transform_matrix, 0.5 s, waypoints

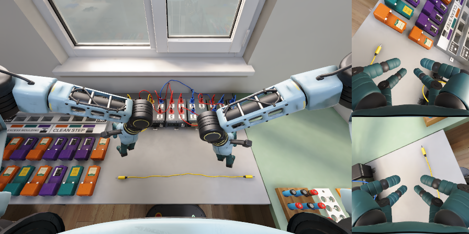R 340 -213 127, 2 -53 -85, -93 30 -20, 33, tips 19 -24 109, 19 25 109, -19 16 131, -19 -15 131. L 375 225 134, -1 56 -83, 87 41 27, 32, tips 19 24 109, 19 -24 109, -19 -16 131, -19 15 132. Base. Head 0 53. Camera 128 0 636, 60 0 -80, 0 -100 0
right matrix: -0.359 -0.933 0.015 0.340 -0.794 0.296 -0.531 -0.213 0.491 -0.203 -0.847 0.127; gripper: 0.033; thumb: 0.019 -0.024 0.109; index: 0.019 0.025 0.109; middle: -0.019 0.016 0.131; ring: -0.019 -0.015 0.131
left matrix: -0.493 0.870 -0.010 0.375 0.719 0.415 0.558 0.225 0.489 0.268 -0.830 0.134; gripper: 0.032; thumb: 0.019 0.024 0.109; index: 0.019 -0.024 0.109; middle: -0.019 -0.016 0.131; ring: -0.019 0.015 0.132
base: 0.000 0.000 0.000
head: 0.001 0.925

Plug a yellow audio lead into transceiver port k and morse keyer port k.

right matrix: -0.004 -1.000 0.001 0.277 -0.508 0.002 -0.861 -0.302 0.861 -0.004 -0.508 0.078; gripper: 0.032; index: 0.019 0.024 0.109
left matrix: -0.015 1.000 -0.005 0.279 0.507 0.012 0.862 0.224 0.862 0.010 -0.507 0.078
